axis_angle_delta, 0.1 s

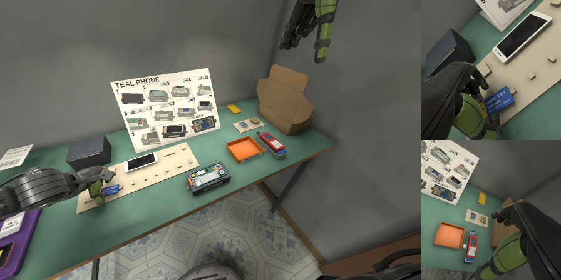R 421 -254 419, 0 0 -100, 100 0 0, 96, tips 15 -12 123, 21 106 124, 4 106 125, -13 107 122, -28 104 102. L 414 287 25, 1 1 -100, -99 -15 -1, 26, tips 16 -18 106, 16 -75 108, 6 -44 74, -10 -40 66, -21 -39 60. Base. Head -10 42. Camera 103 -13 485, 73 -12 -67, -17 -99 0

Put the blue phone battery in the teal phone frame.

right position: 0.0 0.0 0.0
left position: 0.0 -0.1 -0.5; rotation: -0.04 0.07 1.00 0.5; gripper: 2.6; thumb: 0.0 0.0 0.0; middle: 0.0 0.0 0.0; ring: 0.0 0.0 -0.1; little: 0.0 0.0 0.0
base: 0.0 0.0 0.0
